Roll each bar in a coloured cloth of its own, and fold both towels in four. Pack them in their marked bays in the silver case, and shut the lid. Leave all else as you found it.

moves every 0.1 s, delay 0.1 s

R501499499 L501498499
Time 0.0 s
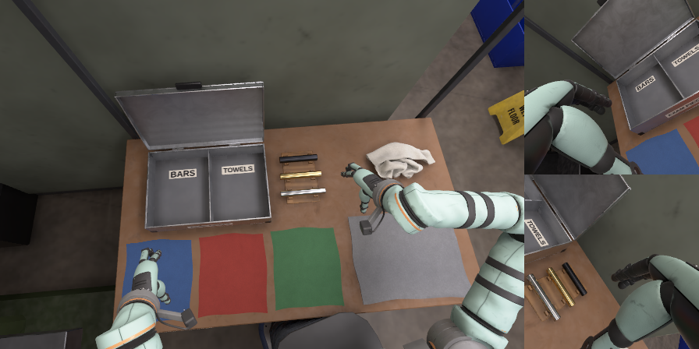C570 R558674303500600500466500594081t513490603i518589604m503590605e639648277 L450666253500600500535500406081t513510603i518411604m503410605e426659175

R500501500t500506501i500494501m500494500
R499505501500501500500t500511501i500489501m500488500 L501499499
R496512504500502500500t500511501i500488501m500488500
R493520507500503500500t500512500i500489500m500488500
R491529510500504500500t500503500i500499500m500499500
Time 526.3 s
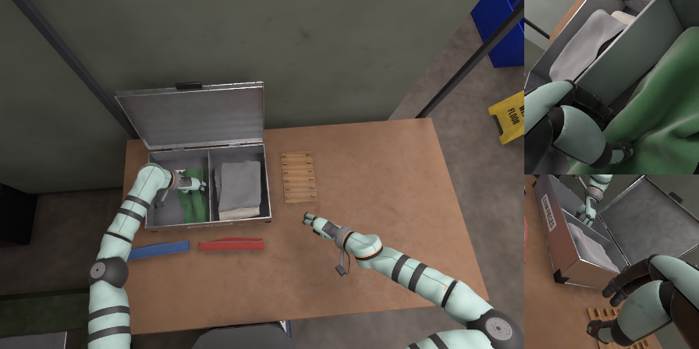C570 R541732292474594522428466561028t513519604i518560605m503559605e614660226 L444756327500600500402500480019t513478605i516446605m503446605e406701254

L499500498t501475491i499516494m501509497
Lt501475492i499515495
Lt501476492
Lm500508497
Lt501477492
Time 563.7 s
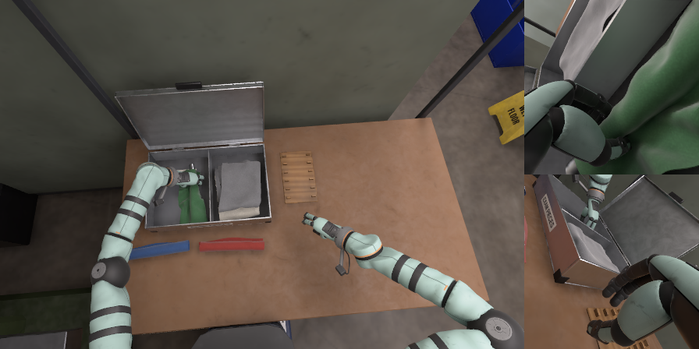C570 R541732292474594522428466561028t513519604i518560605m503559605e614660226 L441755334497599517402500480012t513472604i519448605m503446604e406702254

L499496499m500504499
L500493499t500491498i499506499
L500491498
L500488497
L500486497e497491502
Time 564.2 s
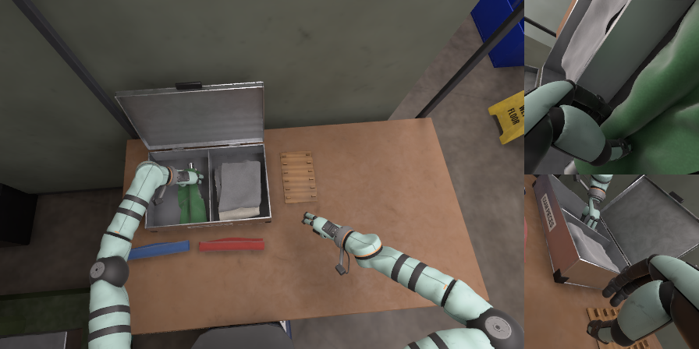C570 R540732292474594522428466561028t513519604i518560605m503559605e614660226 L441754335497599517402500480014t513474604i518448605m504446605e406701254

L499485498t501488496i499507497e498491502
L500486498i499508497m500504499e500494501
L500487498t501487496e502495501
L499490498t501487496i500509497m500504499
L499492498t501485495i500511497m500504499
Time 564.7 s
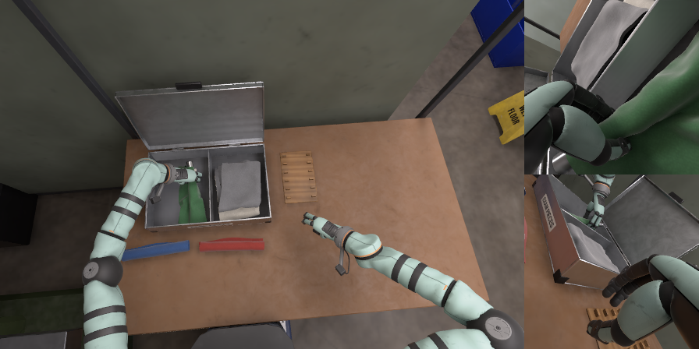C570 R540732292474594522428466561028t513519604i518560605m503559605e614660226 L441748334497598517402500480012t513472604i517447605m504449604e403698254

L500494498t501485495
hold
Lt501491498i499508498m500501500
Lt501492498
Lt501493498i499507498
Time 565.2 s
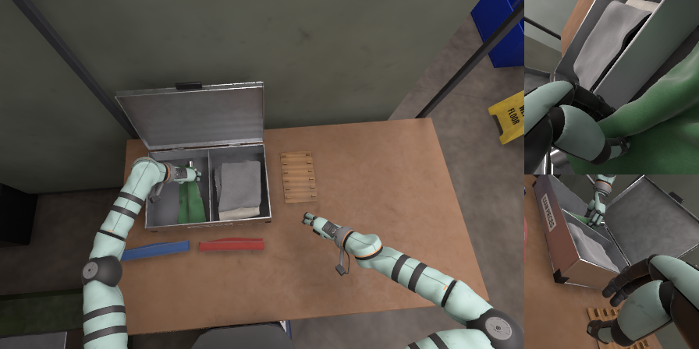C570 R540732292474594522428466561028t513519604i518560605m503559605e614660226 L441747335497599517402500480011t513471604i518447606m503450604e403697254

Lt500499500i500503500m500499501
Li500503499
Lt500499500
hold
hold
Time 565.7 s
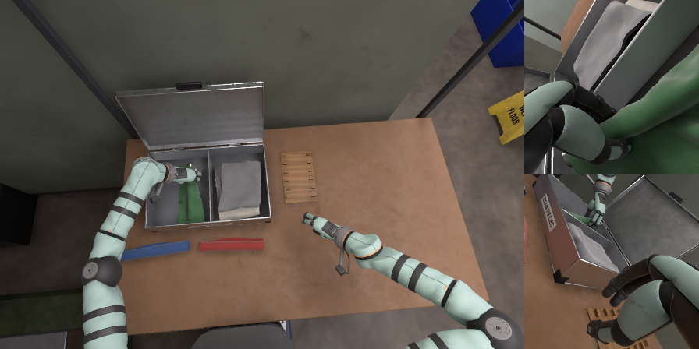C570 R540732292474594522428466561028t513519604i518560605m503559605e614660226 L441747335497599517402500480014t512474605i518446606m503448606e403697254

hold
hold
hold
hold
hold
hold
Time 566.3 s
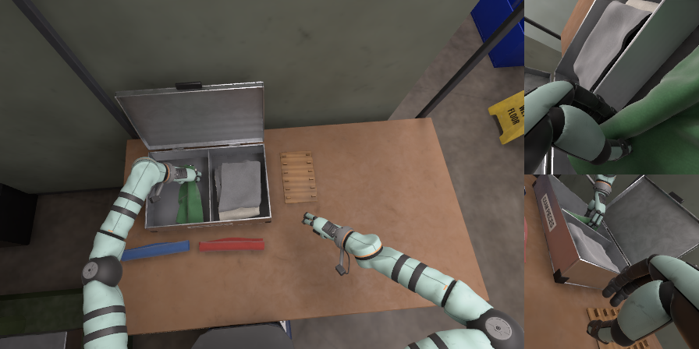C570 R540732292474594522428466561028t513519604i518560605m503559605e614660226 L441747334497599517402500480015t512474605i518447606m503448606e403697254

hold
hold
hold
hold
hold
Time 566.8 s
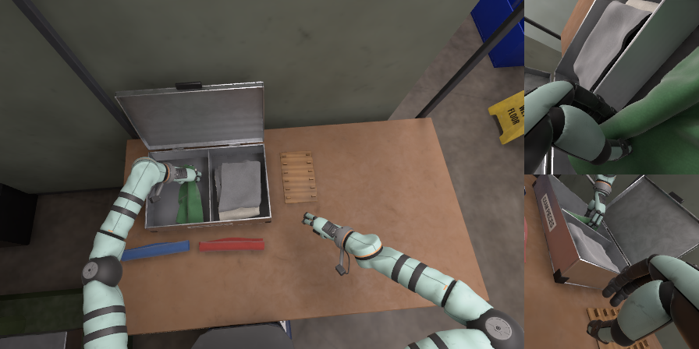C570 R540732292474594522428466561028t513519604i518560605m503559605e614660226 L441747334497599517402500480015t512474605i518447606m503448606e403697254

hold
hold
hold
hold
hold
hold
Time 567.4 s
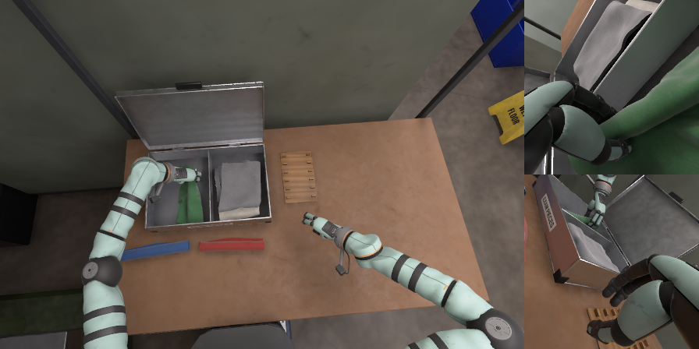C570 R540732292474594522428466561028t513519604i518560605m503559605e614660226 L441747334497599517402500480015t512474605i518447606m503448606e403697254

hold
hold
hold
hold
hold
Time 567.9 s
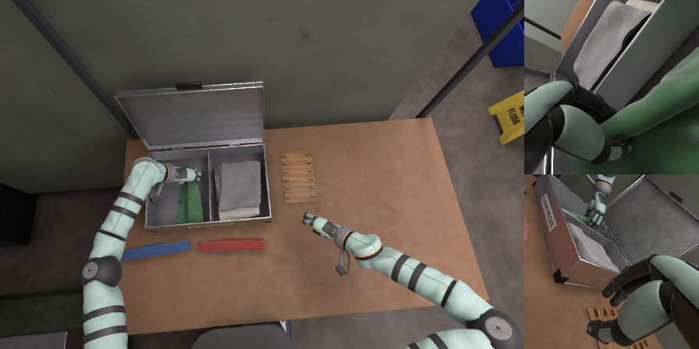C570 R540732292474594522428466561028t513519604i518560605m503559605e614660226 L441747334497599517402500480015t512474605i518447606m503448606e403697254

hold
hold
hold
hold
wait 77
L498497497500498500500
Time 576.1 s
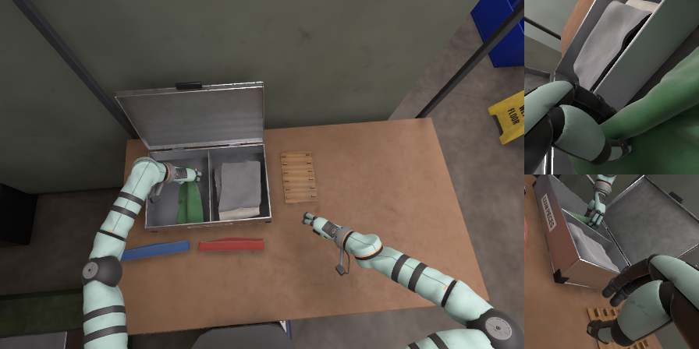C570 R540732292474594522428466561028t513519604i518560605m503559605e614660226 L441747334497599517402500480015t512474605i518447606m503448606e403697254

L496497497500497500500
L493497496500495500500
L491497495500492500500
L488498494501490500500
L486500494501488500500
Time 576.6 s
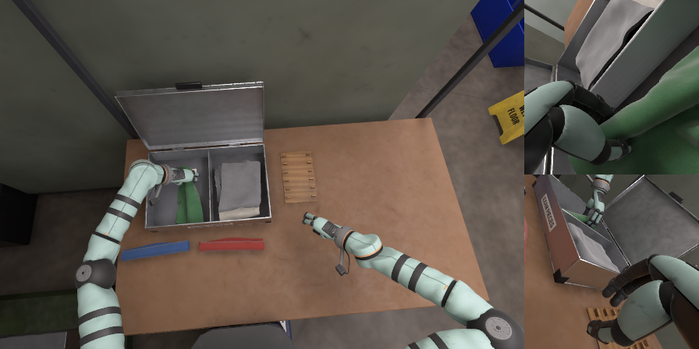C570 R540732292474594522428466561028t513519604i518560605m503559605e614660226 L439747334495599516404500472015t512474605i518447606m503448606e399697252

L486502493500488500500
L487504493500489499500
L488507494500490499500
L490507494500491500500
L493507495500493500500
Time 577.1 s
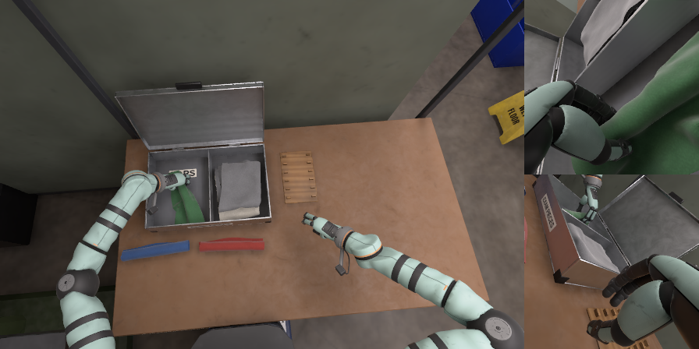C570 R540732292474594522428466561028t513519604i518560605m503559605e614660226 L431750331492598515412501452015t512475605i518447606m503447606e389697247

L495507496500496500500
L498504497500498500500
L499501497
L499499498500499500500
hold
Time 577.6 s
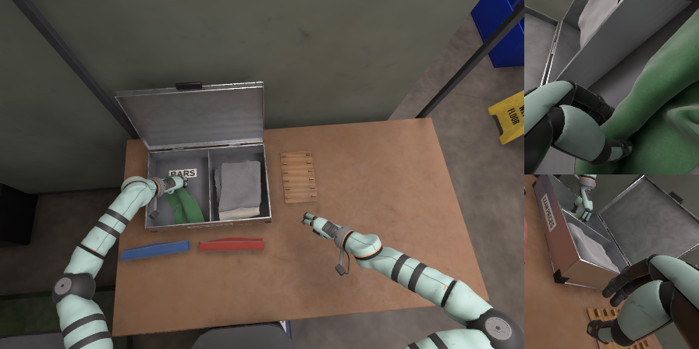C570 R540732292474594522428466561028t513519604i518560605m503559605e614660226 L429754329491599515416500445016t512475605i518447606m503447606e387699245

hold
hold
hold
L500496499
L499495500
L499493501500501500500
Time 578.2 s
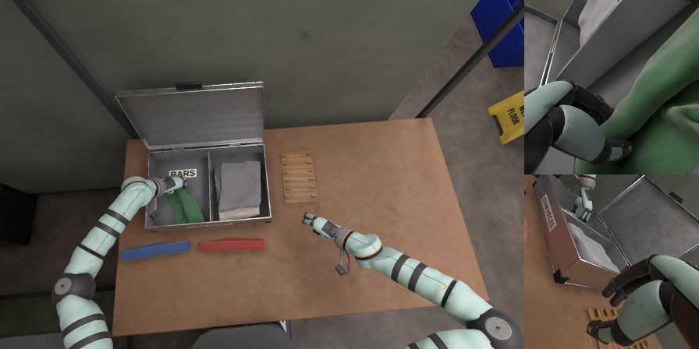C570 R540732292474594522428466561028t513519604i518560605m503559605e614660226 L429754330491599514417500445016t512475605i518447605m503447606e387699245

L499492503501502500500
L498494506502503501500
L497495508502503502500
L497496509502503502500
L497497509503504501500
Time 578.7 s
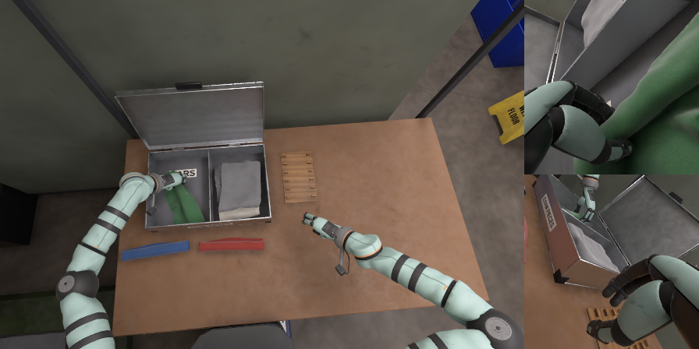C570 R540732292474594522428466561028t513519604i518560605m503559605e614660226 L428753332490598516415500448015t513475605i518447605m503447606e389699247

L497497509503504501500
L498499508503503502500
L498500506
L499501503
L500501501
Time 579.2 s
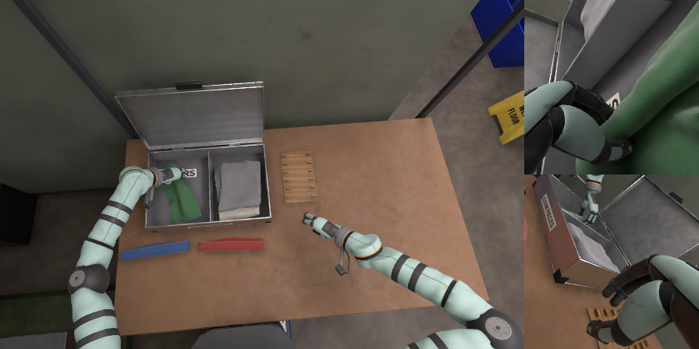C570 R540732292474594522428466561028t513519604i518560605m503559605e614660226 L426753338489597521412500453016t513475605i518447605m503447606e395700250

L499500500i500503500
hold
hold
hold
hold
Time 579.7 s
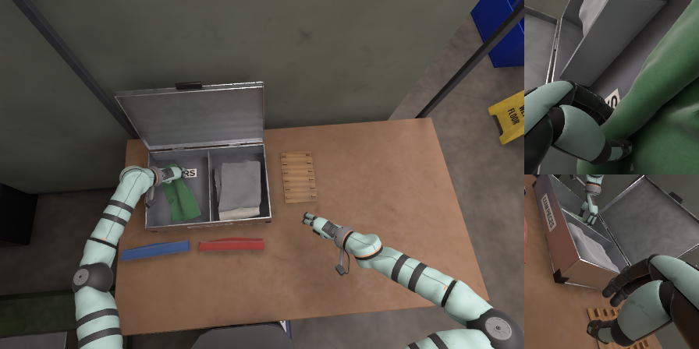C570 R540732292474594522428466561028t513519604i518560605m503559605e614660226 L426754339489597521412500453015t513475605i518447606m503446606e396700250

L500498499500501500500t500498499i500501499m500501499
Lt500504500i500495500m500495499
L500496498t500511500i500488500m500489499
Lt500512499i499487499m500488499
L500497498t500509499i499490499
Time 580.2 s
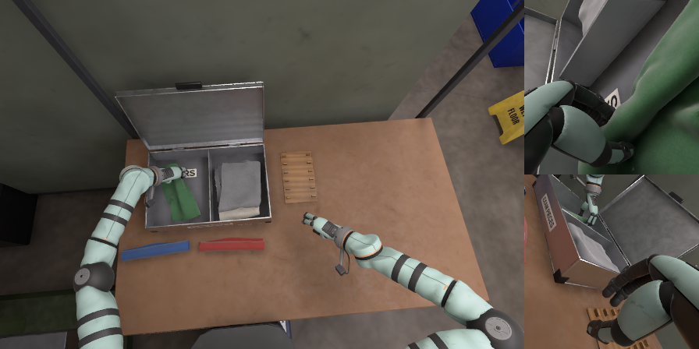C570 R540732292474594522428466561028t513519604i518560605m503559605e614660226 L426754340489597521411500454025t513480605i518442606m503442606e397700250

Li500495500
Lt500502500
hold
Li500501500
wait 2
L500497498
L500495497
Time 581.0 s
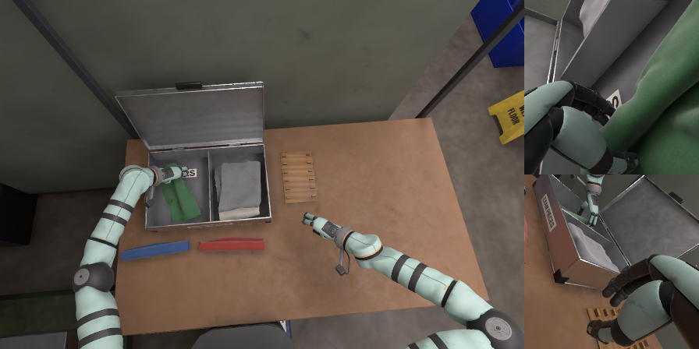C570 R540732292474594522428466561028t513519604i518560605m503559605e614660226 L426754339489597521411500454043t513488605i518433606m503433605e397700251

L501492496
L501489495e495493499
L502488493499500499500e494492499
L503489490498501498500
L504491488496502498500
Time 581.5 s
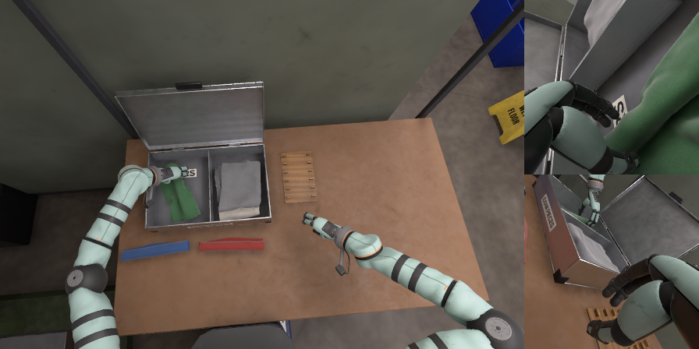C570 R540732292474594522428466561028t513519604i518560605m503559605e614660226 L427750338489597521411500454043t513488605i518433606m503433605e394697250

L504492486495503498500
L505493485494503497500
L505494486494502497500
L504494487495502498500
L503495489496502498500
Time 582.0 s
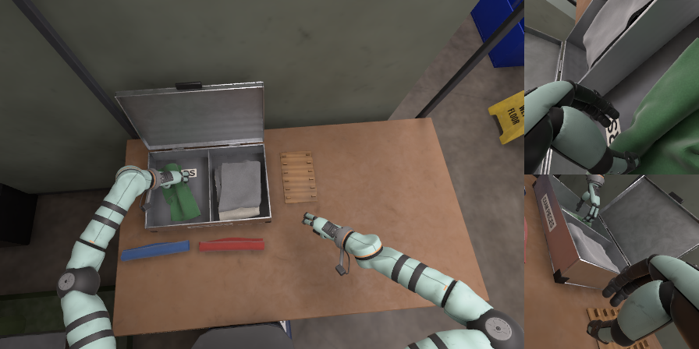C570 R540732292474594522428466561028t513519604i518560605m503559605e614660226 L430747331494599512409500458043t513488605i518433606m503433605e390696248

L502496492
L501497495499501499500
hold
hold
hold
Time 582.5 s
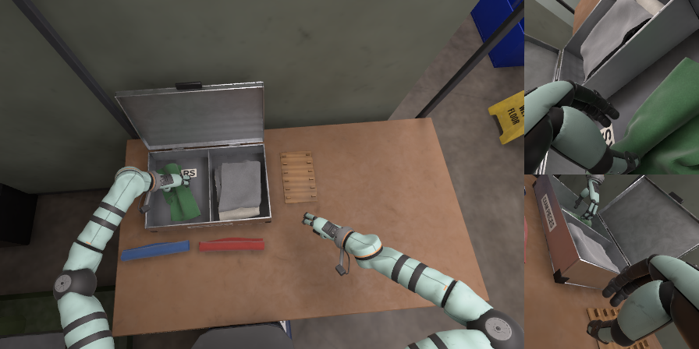C570 R540732292474594522428466561028t513519604i518560605m503559605e614660226 L431745327497600508408500460043t513488605i518433606m503433605e389695247

L499500498499501500500
L499502498498501500500
L498505499497502499500
L498508499496504498500
L498511499496504498500
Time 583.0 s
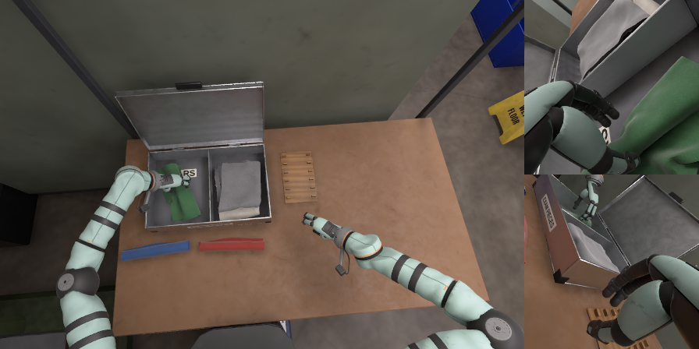C570 R540732292474594522428466561028t513519604i518560605m503559605e614660226 L431746327497600506408500461043t513488605i518433606m503433605e391696248

L498512499496503499500
L499510498
L500508498500501500500
L500506498
L499505498500500500500
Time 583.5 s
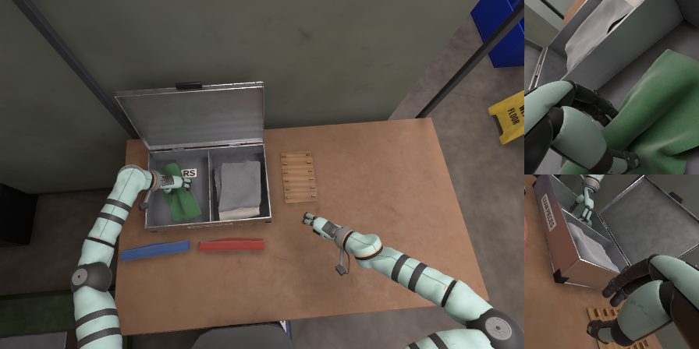C570 R540732292474594522428466561028t513519604i518560605m503559605e614660226 L430754327500600500406500467043t513488605i518433606m503433605e396700251

L499503499
L500501499
hold
Li500500499
hold
